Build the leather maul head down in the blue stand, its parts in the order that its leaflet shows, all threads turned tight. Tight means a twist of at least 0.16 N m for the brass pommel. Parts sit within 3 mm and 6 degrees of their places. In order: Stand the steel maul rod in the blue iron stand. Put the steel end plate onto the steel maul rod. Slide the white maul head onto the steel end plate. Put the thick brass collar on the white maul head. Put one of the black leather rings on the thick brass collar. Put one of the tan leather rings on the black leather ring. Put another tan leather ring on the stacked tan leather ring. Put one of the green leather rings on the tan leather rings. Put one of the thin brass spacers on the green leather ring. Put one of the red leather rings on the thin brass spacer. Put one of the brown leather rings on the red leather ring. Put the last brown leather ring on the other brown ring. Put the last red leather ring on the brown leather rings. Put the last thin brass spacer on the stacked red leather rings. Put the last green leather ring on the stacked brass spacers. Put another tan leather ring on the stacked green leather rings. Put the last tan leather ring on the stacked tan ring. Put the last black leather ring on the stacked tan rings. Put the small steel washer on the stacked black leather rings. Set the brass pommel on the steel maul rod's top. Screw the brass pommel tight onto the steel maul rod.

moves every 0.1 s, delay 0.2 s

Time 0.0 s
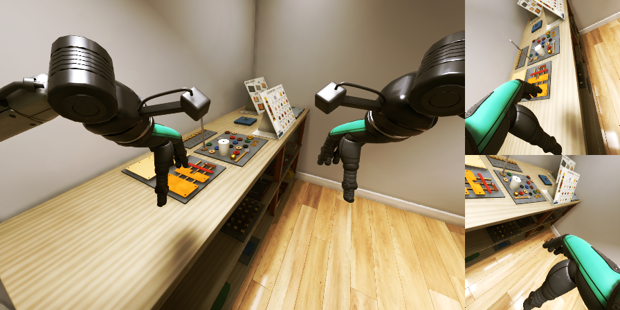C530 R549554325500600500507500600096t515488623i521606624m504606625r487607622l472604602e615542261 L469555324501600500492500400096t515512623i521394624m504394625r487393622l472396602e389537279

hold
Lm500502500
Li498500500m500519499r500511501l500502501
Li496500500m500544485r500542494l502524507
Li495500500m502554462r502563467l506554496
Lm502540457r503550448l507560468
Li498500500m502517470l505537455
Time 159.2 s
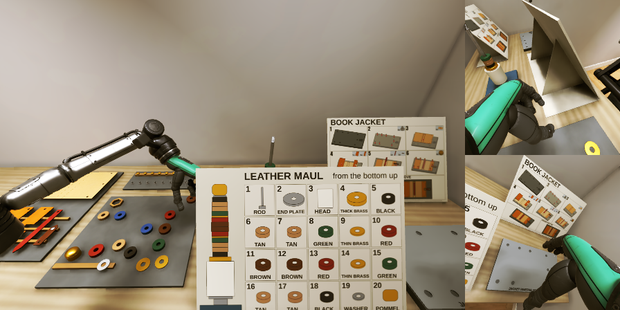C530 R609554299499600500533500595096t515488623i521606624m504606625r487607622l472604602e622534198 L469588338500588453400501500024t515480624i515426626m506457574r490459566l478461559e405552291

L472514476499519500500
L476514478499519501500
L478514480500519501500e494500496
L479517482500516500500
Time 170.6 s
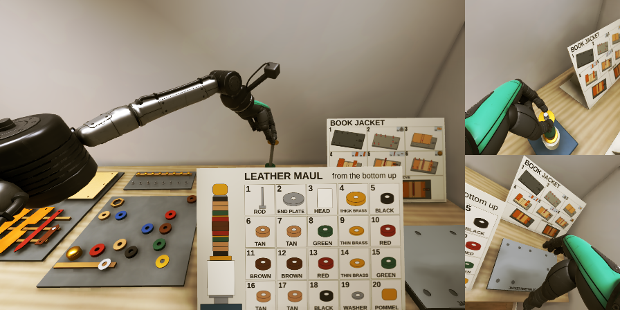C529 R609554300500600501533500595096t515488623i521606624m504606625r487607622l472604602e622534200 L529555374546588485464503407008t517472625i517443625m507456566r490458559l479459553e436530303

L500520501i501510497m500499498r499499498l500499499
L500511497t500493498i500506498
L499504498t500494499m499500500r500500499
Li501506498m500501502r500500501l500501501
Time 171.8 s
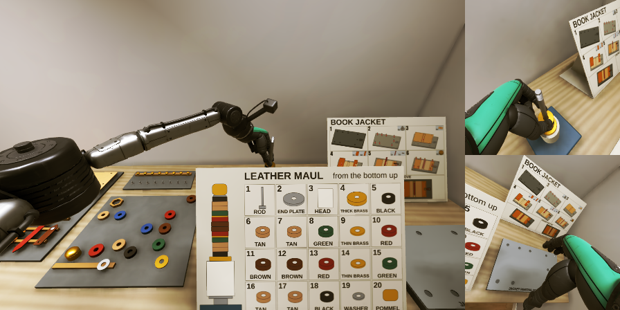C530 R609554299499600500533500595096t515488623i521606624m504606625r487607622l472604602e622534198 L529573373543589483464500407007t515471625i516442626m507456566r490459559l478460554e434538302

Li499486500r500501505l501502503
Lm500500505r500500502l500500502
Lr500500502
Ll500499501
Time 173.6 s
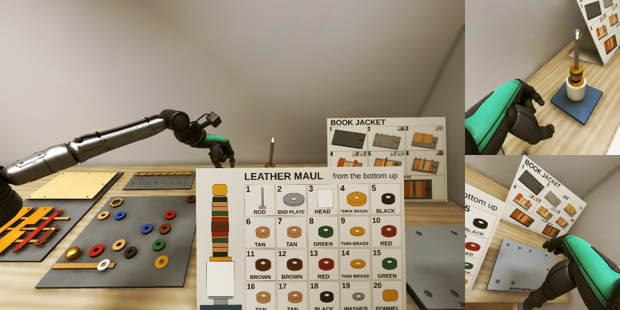C530 R609554300499600500532500595096t515488623i521606624m504606625r487607622l472604602e622534198 L492580369532594485451502413025t515481625i515425625m507456574r490460566l478461560e407541294

L452523484502507505500e471505475
L452524484502507505500
L453525485502507505500
L457528485502507505500
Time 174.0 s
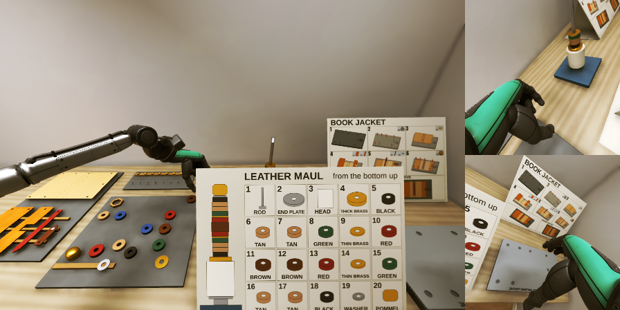C530 R609554300499600500532500595096t515488623i521606624m504606625r487607622l472604602e622534198 L471589363522597486442502418025t515481625i515425625m507456574r490460566l478461560e393545284

L462529487502506504500
L472527491501503503500
L482522494
L491513497
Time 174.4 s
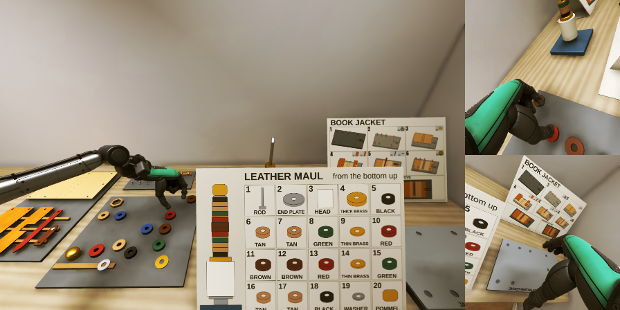C530 R609554300499600500533500595096t515488623i521606624m504606625r487607622l472604602e622534198 L452601357514598488435501424025t515481625i515425625m507456574r490460566l478461560e384548274

L497504499
hold
hold
L501500500
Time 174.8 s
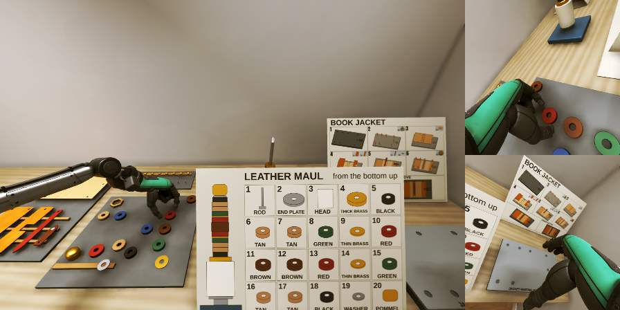C530 R609554300499600500533500595096t515488623i521606624m504606625r487607622l472604602e622534198 L447607355513598488434500425025t515481625i515425625m507456574r490460566l478461560e383550271

L502502500500501500500
L502503500
L501504500
L500504500
L500504500
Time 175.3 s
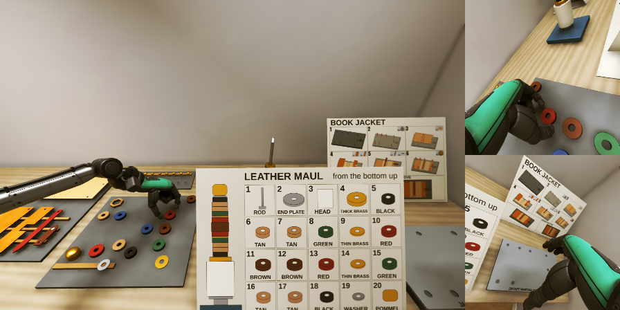C530 R609554300499600500532500595096t515488623i521606624m504606625r487607622l472604602e622534198 L448608355513598488434500425025t515481625i515425625m507456574r490460566l478461560e383550272

L500504500
L500505500
L500504500
L500503499
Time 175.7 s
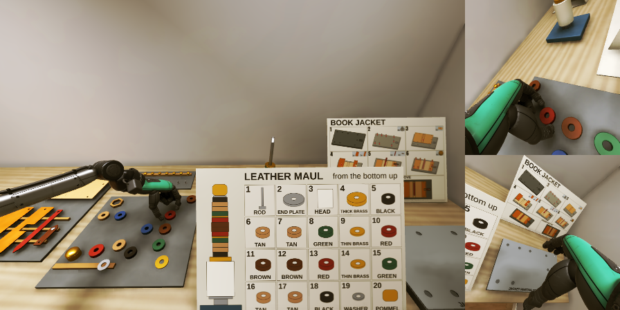C530 R609554300499600500532500595096t515488623i521606624m504606625r487607622l472604602e622534198 L448610355513598488434500425025t515481625i515425625m507456574r490460566l478461560e383551272

L500503499
L499503500
L500500500
hold
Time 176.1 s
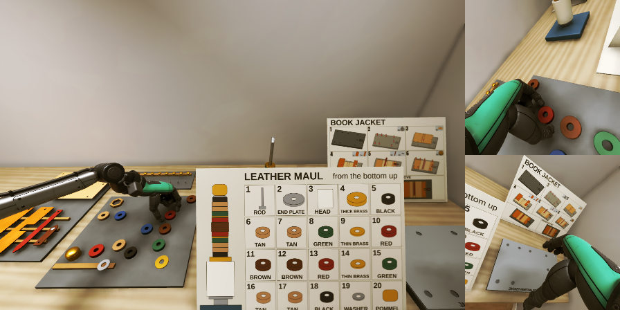C529 R609554300499600500533500595096t515488623i521606624m504606625r487607622l472604602e622534198 L448611355513598488434500425025t515481625i515426625m507456574r490460566l478461560e383551272

hold
hold
hold
hold
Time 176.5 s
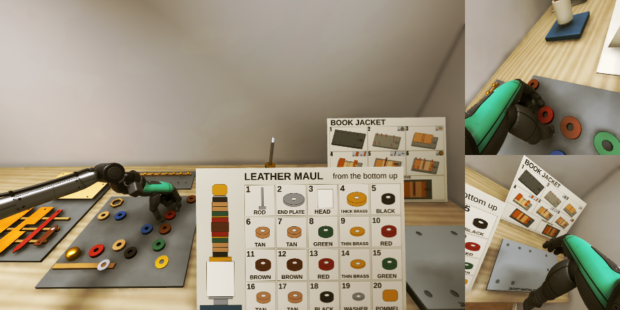C529 R609554300499600500533500595096t515488623i521606624m504606625r487607622l472604602e622534198 L448611355513598488434500425024t515480625i515426625m507456574r490460566l478461560e383551272

Lt500497500i500501501
Lt500495500i500504500
L499500500t500495500i500505500
Lt500495500i500507500
Lt500495500
L500500500t500499500i500502500
Lt500495499i501506499m500500499r500500499l501500499
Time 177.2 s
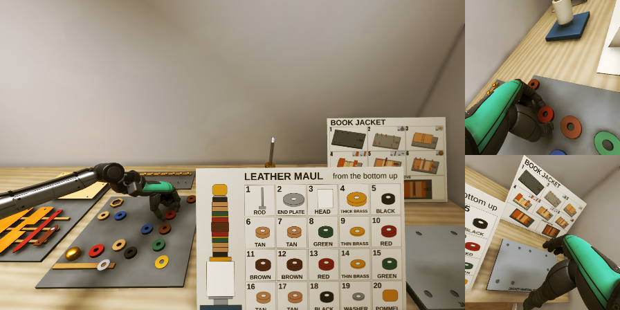C530 R609554300499600500533500595096t515488623i521606624m504606625r487607622l472604602e622534198 L447611355513598488434500425017t515476625i515430626m507456574r490460566l478461560e383551272

Lt501492498i502510498m500500497r500500497l501500497
L500500500
L500495500t501490498i501511497m500500497r500500497l501500497
L500488500m500500497r500500497l501499497
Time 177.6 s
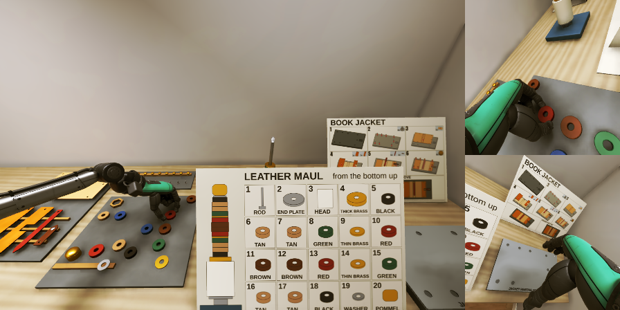C530 R609554300499600500533500595096t515488623i521606624m504606625r487607622l472604602e622534198 L447611355513598488434500425016t515474625i516431626m507456572r490460564l479461558e383551272

L500477500501499500500m500500497r500500497
L501470500500497500500m500500497r500500497l500500498
L508461502500494500500m500500497r500500497l500500498
L517455504500493500500
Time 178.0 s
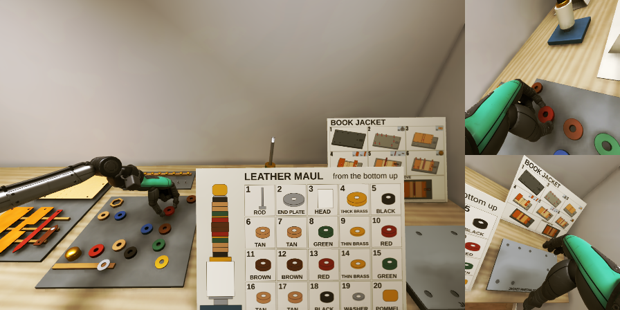C530 R609554300499600500533500595096t515488623i521606624m504606625r487607622l472604602e622534198 L447605355513599489434500424016t515475625i515432625m507456569r490460561l479460554e383550271

L528455507500493500500m500500497r500499498l500499498
L536458509500493500500e514485519
L541461511500494500500
L543463511500495500500m500499498r500499499l500499499
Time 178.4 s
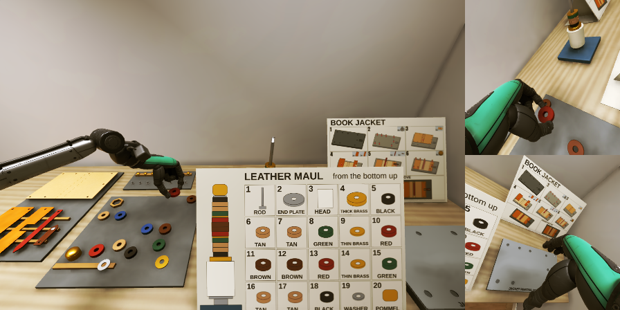C529 R609554300500600500533500595096t515488623i521606624m504606625r487607622l472604602e622534198 L458585358515598490443500418016t515475625i515432625m507456565r490459558l479460552e386544276

L544466511500496500500
L544466512501495500500
L545466512501495500500r499499499l500499500e533480524
L545467511500495500500
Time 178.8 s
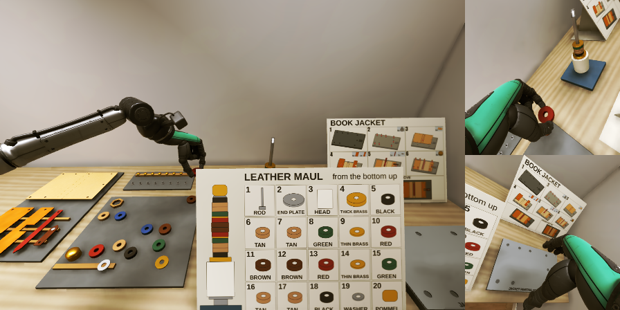C529 R609554300500600500533500595096t515488623i521606624m504606625r487607622l472604602e622534198 L477570363515598491449500414016t515475625i515432625m507455563r490459557l478459551e397538287

L545467511500496500500
L545468511501496500500
L546468512501495500500
L547470512501494500500
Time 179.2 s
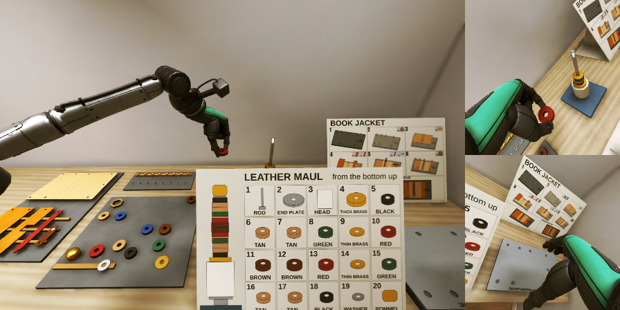C529 R609555300500600500533500595096t515488623i521606624m504606625r487607622l472604602e622534198 L496556368515598492455500411016t515475625i515432625m507455563r490458556l478458551e414530296

L546477512501494500500
L544485511501495500500e549485505
L536496509
L525504506
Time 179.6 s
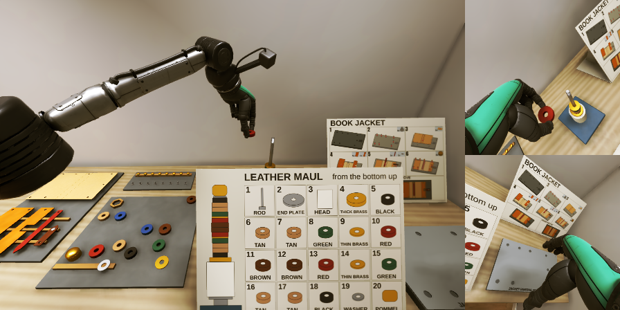C529 R609555300500600500533500595096t515488623i521606624m504606625r487607622l472604602e622534198 L513547372516599493462500408016t515475625i515432625m507455563r490458556l478458551e430525300

L512507504500499500500
hold
L500500500
L500500499501500499500
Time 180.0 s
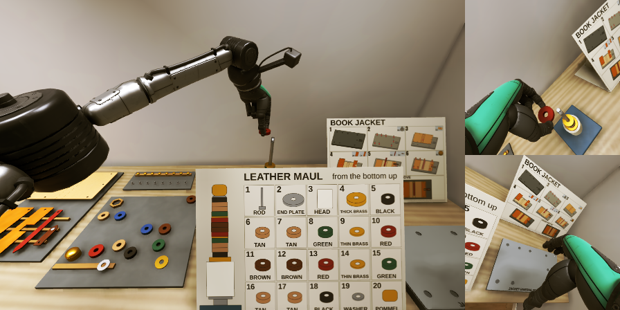C529 R609554300499600500533500595096t515488623i521606624m504606625r487607622l472604602e622534198 L522548374516599493464500407016t515475625i515432625m507455563r490458556l478458551e443523300

hold
hold
hold
L501500500
